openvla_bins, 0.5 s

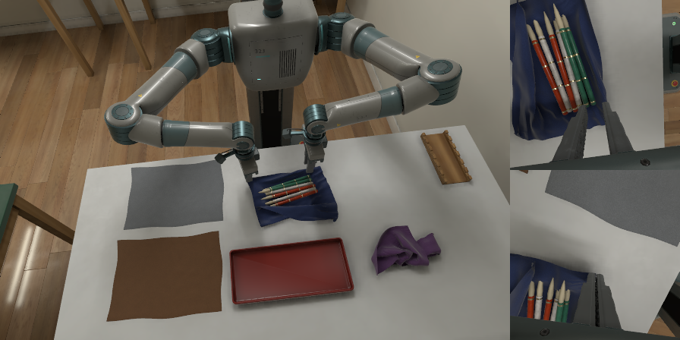R -24 28 1176, 6 51 86, -32 -81 50, 2. L 194 -16 1153, 6 51 86, -13 -85 51, 26. Base. Camera 1934, -6 -51 -86

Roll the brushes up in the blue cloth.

128 128 128 128 128 128 0 111 132 146 128 128 126 45 128 128 128
